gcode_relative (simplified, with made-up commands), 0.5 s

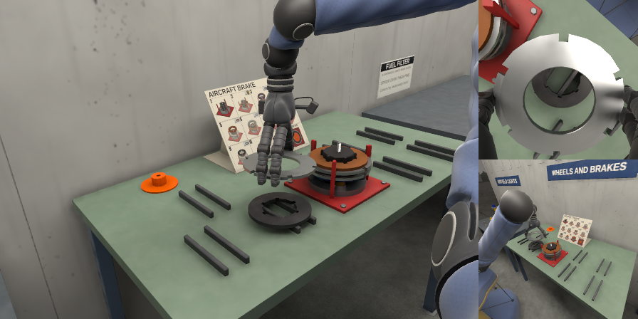R 454 -503 133, -2 8 -100, 0 100 8, 152, tips 0 -95 173, 15 96 172, -15 96 171. Base. Camera 244 291 513, 34 -85 -41, -94 -35 -4

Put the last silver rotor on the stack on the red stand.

G91 G1 X-55.5 Y-90.9 Z28.6 A-1.1 B0.4 C-13.7 S152.3
